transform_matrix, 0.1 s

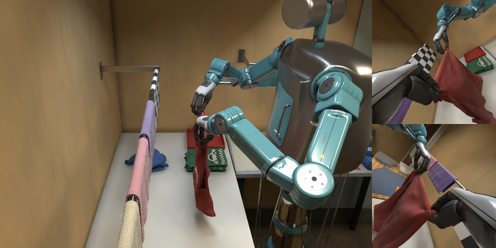R 409 -114 413, 20 23 -95, 60 74 31, 0, tips 14 44 122, 21 57 125, 4 56 124. L 408 128 415, 16 -27 -95, -48 82 -31, 0, tips 15 -44 122, 20 -57 125, 5 -56 124. Base. Camera 467 1136 986, 0 -89 -45, -100 0 0
right matrix: -0.775 0.599 0.202 0.409 0.632 0.739 0.234 -0.114 -0.009 0.309 -0.951 0.413; gripper: 0.000; thumb: 0.014 0.044 0.122; index: 0.021 0.057 0.125; middle: 0.004 0.056 0.124
left matrix: -0.864 -0.479 0.155 0.408 -0.504 0.821 -0.270 0.128 0.002 -0.311 -0.950 0.415; gripper: 0.000; thumb: 0.015 -0.044 0.122; index: 0.020 -0.057 0.125; middle: 0.005 -0.056 0.124
base: 0.000 0.000 0.000

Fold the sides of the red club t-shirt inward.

right matrix: -0.775 0.599 0.203 0.409 0.632 0.739 0.235 -0.114 -0.009 0.310 -0.951 0.434; thumb: 0.017 0.062 0.114; index: 0.020 0.043 0.119; middle: 0.004 0.052 0.123
left matrix: -0.864 -0.479 0.156 0.408 -0.504 0.820 -0.270 0.128 0.001 -0.312 -0.950 0.437; thumb: 0.018 -0.060 0.115; index: 0.020 -0.044 0.120; middle: 0.005 -0.051 0.122
